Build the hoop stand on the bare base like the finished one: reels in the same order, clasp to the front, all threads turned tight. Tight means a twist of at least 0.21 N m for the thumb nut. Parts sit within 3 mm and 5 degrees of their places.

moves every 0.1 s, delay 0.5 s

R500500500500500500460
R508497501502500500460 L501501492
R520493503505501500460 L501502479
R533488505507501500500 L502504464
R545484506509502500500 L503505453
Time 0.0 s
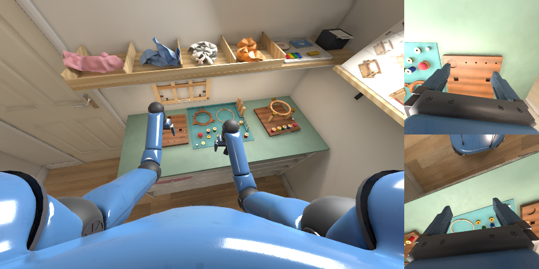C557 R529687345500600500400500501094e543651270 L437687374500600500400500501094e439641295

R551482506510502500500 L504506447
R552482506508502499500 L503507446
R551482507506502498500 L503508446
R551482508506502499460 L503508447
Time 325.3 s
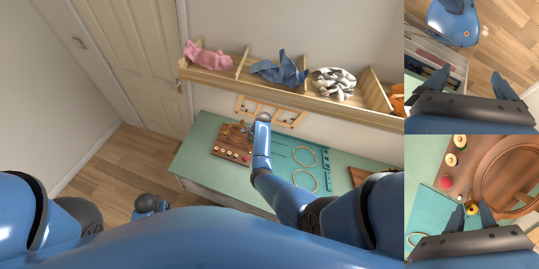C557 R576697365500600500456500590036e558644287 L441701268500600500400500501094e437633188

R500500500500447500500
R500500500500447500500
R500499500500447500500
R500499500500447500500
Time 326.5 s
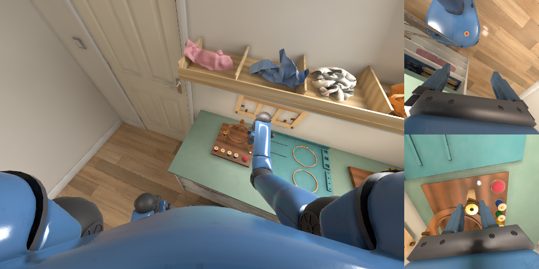C557 R576697365500600500475500403036e558644287 L441701268500600500400500501094e437633188

R500500500
R500500500500499500500
hold
R500500500500500500481
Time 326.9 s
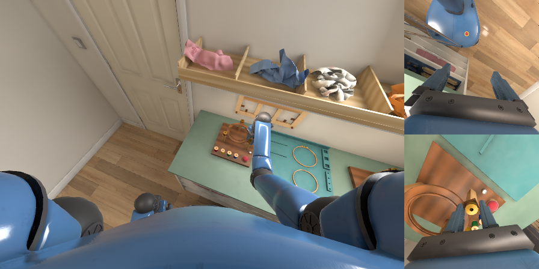C557 R576697365500600500552500415036e558644287 L441701268500600500400500501094e437633188

R500499500500502500500
R500499500500506500500
R500500500500519500500
R500500500500533500500
R500500500500543500500
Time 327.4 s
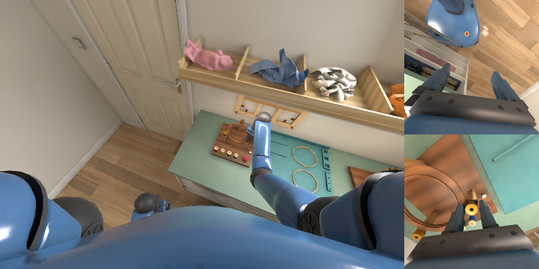C557 R576697365500600500573500432036e558644288 L441701268500600500400500501094e437633188

R500500500500548500500
R500500500500551500500
R500500500500552500500
R500500500500551500500
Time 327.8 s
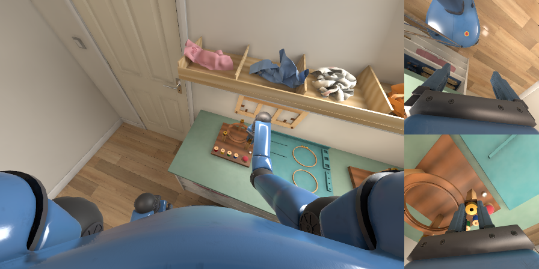C557 R576697365500600500558500418027e558644288 L441701268500600500400500501094e437633188

R500500500500551500500
R500500500500552500500
R500500500500551499500
R500500500500551499500
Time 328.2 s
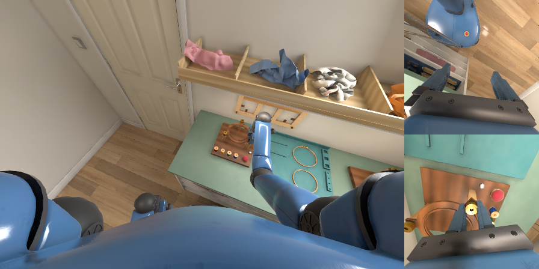C557 R576697365500600500488500401027e558644288 L441701268500600500400500501094e437633188

R500500500500552500500
R500500500500551500500
R500500500500549500500
R500500500500539500500
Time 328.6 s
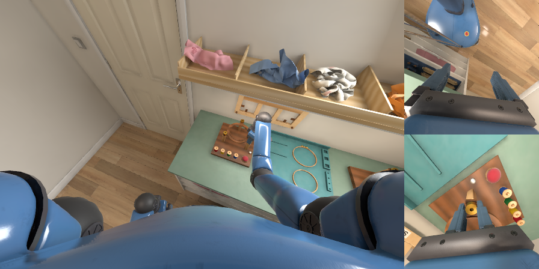C557 R576697365500600500421500438027e558644288 L441701268500600500400500501094e437633188

R500500500500527500500
R500500500500522500500
R500500500500521500500
R500500500500521500500
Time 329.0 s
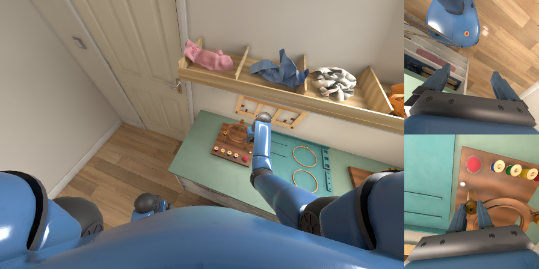C557 R576697365500600500401500511027e558644287 L441701268500600500400500501094e437633188

R500500500500521500500
R500500500500521500500
R500500500500521500500
R501500500500521500500
